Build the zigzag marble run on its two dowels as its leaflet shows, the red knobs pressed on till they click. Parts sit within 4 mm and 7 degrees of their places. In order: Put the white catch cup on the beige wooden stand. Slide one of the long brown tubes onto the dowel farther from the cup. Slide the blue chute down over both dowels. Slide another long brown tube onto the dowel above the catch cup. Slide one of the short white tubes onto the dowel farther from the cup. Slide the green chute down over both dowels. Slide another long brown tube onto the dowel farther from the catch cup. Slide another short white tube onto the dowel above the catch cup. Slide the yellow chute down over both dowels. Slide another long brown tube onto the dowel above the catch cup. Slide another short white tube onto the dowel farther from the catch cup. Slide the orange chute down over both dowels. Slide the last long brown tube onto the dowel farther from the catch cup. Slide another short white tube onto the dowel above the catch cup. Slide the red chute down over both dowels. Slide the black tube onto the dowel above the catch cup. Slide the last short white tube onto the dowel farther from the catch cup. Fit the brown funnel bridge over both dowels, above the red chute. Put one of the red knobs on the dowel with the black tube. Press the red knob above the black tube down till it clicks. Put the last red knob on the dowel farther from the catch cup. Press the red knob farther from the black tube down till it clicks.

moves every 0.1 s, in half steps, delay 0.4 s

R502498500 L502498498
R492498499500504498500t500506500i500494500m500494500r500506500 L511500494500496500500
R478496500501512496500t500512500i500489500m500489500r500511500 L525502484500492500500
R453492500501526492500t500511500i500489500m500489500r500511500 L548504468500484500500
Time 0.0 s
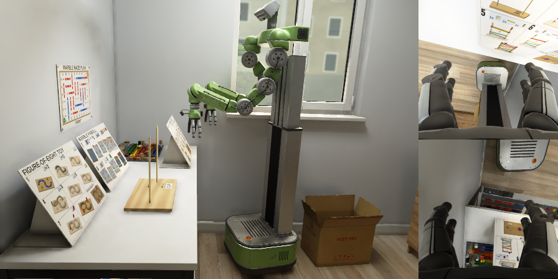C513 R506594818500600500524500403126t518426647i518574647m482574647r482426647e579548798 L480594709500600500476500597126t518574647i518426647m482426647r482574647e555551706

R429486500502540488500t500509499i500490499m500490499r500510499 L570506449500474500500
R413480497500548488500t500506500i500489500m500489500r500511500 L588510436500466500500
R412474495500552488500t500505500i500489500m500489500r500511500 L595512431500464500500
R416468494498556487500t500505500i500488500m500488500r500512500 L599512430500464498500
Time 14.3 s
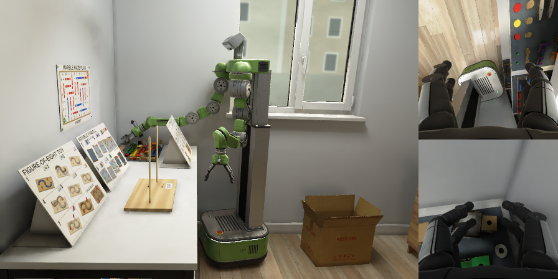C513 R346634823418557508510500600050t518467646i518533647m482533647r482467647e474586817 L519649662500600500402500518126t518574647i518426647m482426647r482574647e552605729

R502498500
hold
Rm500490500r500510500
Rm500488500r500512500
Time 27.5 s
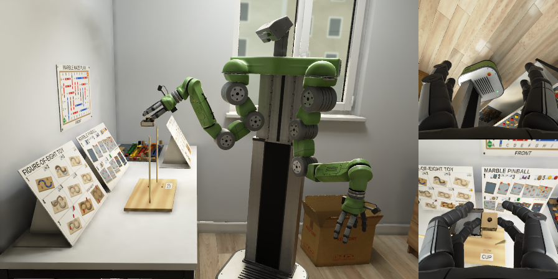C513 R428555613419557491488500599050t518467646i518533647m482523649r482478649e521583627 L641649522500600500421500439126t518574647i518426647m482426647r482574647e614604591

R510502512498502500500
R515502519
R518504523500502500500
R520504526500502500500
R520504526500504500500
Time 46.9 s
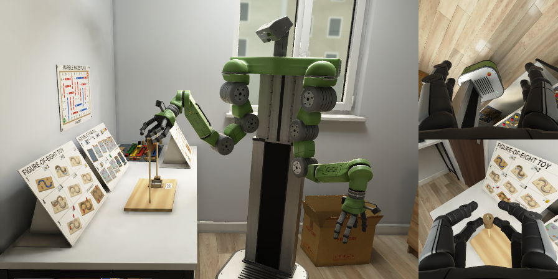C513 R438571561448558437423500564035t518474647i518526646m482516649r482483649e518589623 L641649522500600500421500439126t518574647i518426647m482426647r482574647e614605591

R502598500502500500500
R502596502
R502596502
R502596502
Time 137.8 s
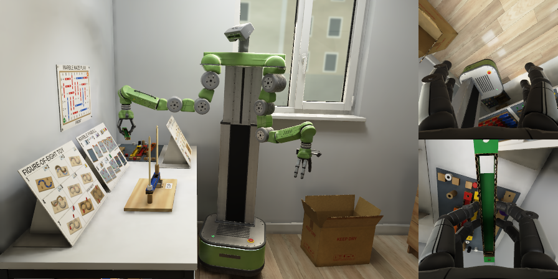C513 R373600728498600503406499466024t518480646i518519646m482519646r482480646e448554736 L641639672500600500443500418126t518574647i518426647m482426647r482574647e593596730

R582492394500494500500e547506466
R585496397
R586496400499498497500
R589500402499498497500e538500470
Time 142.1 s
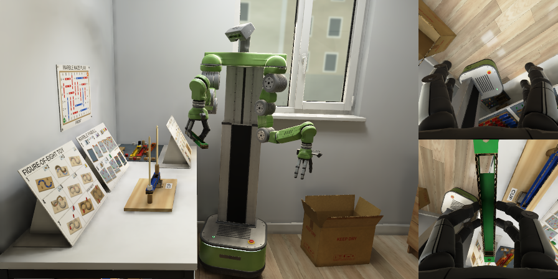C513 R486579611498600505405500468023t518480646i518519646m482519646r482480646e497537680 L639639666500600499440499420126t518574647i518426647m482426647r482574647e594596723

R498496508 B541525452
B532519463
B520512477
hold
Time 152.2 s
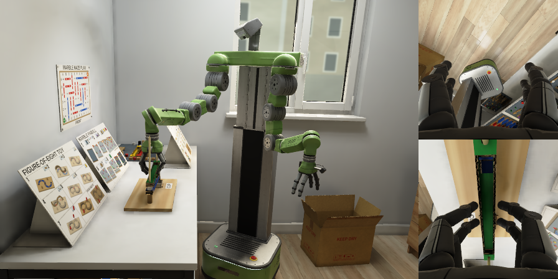C513 R437613588501600504400501497034t518475646i518524646m482524646r482475646e476553652 L624639606500600500421500439126t518574647i518426647m482426647r482574647e596596676

R459444527471520503500
R459454525471522503500
R459458527471522505500
R456464529470522507500
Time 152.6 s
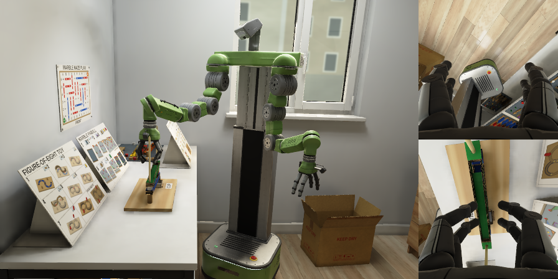C513 R432600591500599490400500506036t518474647i518526646m482526646r482474647e475555659 L624639606500600500421500439126t518574647i518426647m482426647r482574647e596596676

R456472529470520507500
R456478531470520509500
R457480535470520511500
R457484537472520511500
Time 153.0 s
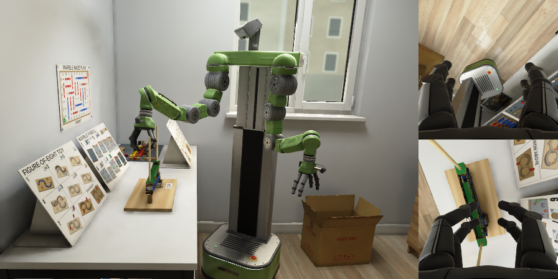C513 R423590596493595469402500522036t518474647i518526646m482526646r482474647e474560669 L624639606500600500421500439126t518574647i518426647m482426647r482574647e596596676

R459486538471520513500
R461488540471520515500
R464490543471520515500
R469492541473518516500
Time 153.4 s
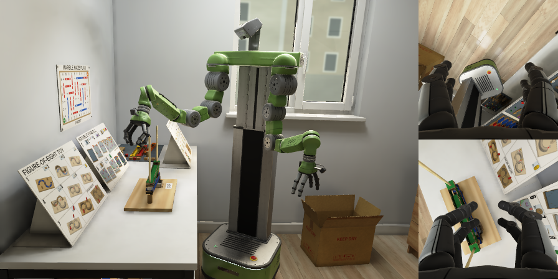C513 R413584601482585451407500536036t518474647i518526646m482526646r482474647e475567679 L623639606500600500421500439126t518574647i518426647m482426647r482574647e596596676

R473492540475516516500
R480492531480512513500
R488496520486508510500
R494498509
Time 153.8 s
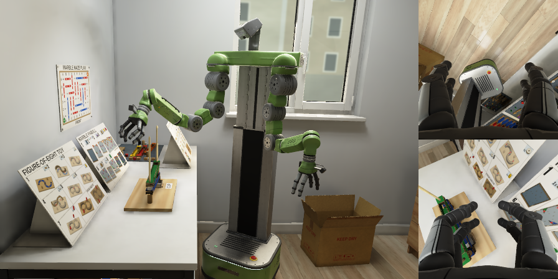C513 R404581609466571439413501549036t518474647i518526646m482526646r482474647e479575688 L623639606500600500421500439126t518574647i518426647m482426647r482574647e596596676

R499498504
hold
hold
hold
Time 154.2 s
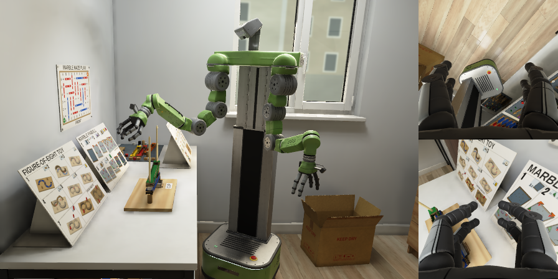C513 R399580615454558433417501556036t518474647i518526646m482526646r482474647e484581695 L624639606500600500421500439126t518574647i518426647m482426647r482574647e596596676

hold
R502500500
R502500498
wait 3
R502494502 L502494502
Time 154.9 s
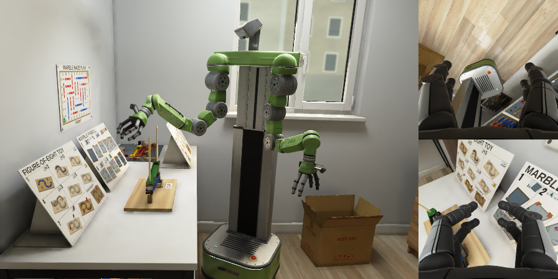C513 R399580616454557432418500557036t518474647i518526646m482526646r482474647e484581695 L624639606500600500421500439126t518574647i518426647m482426647r482574647e596596676

R502480502e496488497 L502482502e500482500
R502464502e496472497 L502466500e500466498
R502454502e496460497 L500456500e500458498
R502458502e498460500 L500460502e500460500
R502470502e500466500 L502470502e500468500
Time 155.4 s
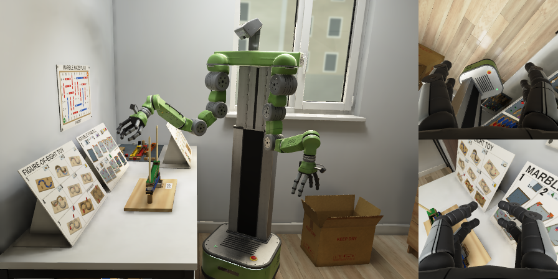C513 R399580615454557433418500557036t518474647i518526646m482526646r482474647e484581695 L624639607500600500421500439126t518574647i518426647m482426647r482574647e596596676

hold
R502498500
hold
hold
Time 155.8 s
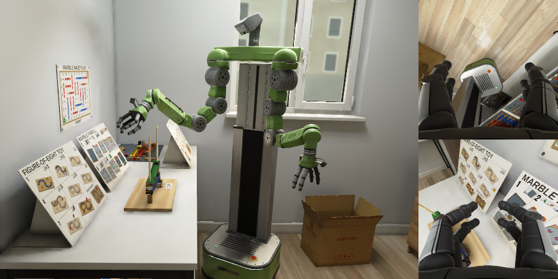C513 R399571615454557432418500557036t518474647i518526646m482526646r482474647e483574695 L623631606500600500421500439126t518574647i518426647m482426647r482574647e596588675

hold
B499499498
B491496487
B478492470
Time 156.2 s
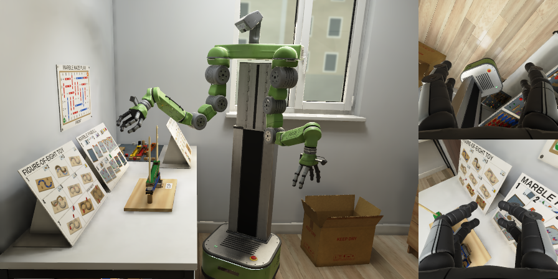C513 R399570615454557433418500557036t518474647i518526646m482526646r482474647e484572695 L624629606500600500421500439126t518574647i518426647m482426647r482574647e596587675

R500496510 B466488453
B458486442
B455485438
B458486442
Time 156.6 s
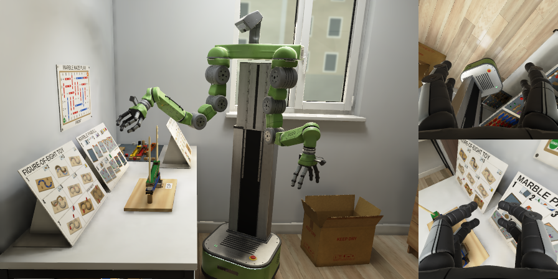C513 R397571621452558434419500559036t518474647i518526646m482526646r482474647e484572697 L621630607500600500419500441126t518574647i518426647m482426647r482574647e595587677

B468488454
B481493472
B491496487
B491494484
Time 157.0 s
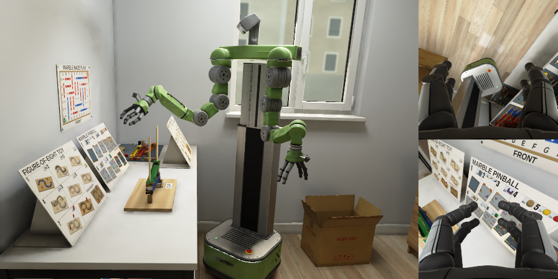C513 R389570671441557442430501572036t518474647i518526646m482526646r482474647e487573727 L607629619500600499411500455126t518574647i518426647m482426647r482574647e593586689

B481486469
B470479451
B462474441
B460473438
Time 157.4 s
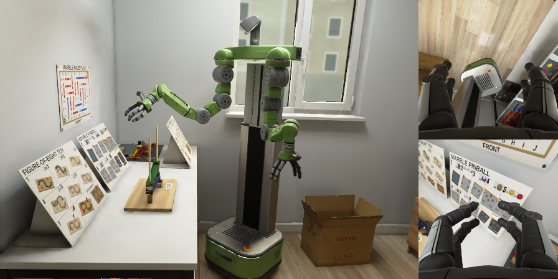C513 R388570691437557447436500576036t518474647i518526646m482526646r482474647e490572745 L602629623500600500408500462126t518574647i518426647m482426647r482574647e593587696

B464476444
B472481455
B484489473
hold
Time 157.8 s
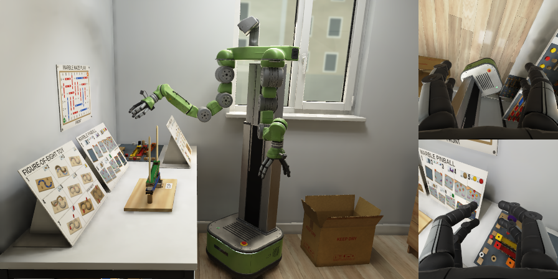C513 R385570734430557457448500585036t518474647i518526646m482526646r482474647e494573768 L587629636500600500403500476126t518574647i518426647m482426647r482574647e590586708

hold
hold
hold
hold
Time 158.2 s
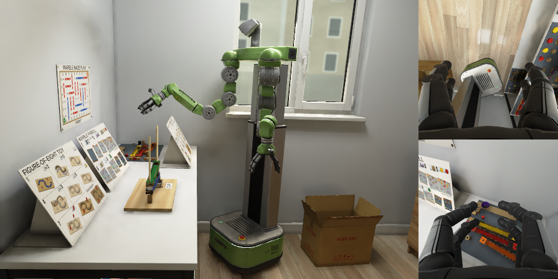C513 R390569768426557464457501590036t518474647i518526646m482526646r482474647e502572792 L579629647500600499401500487126t518574647i518426647m482426647r482574647e589587720

hold
hold
hold
hold
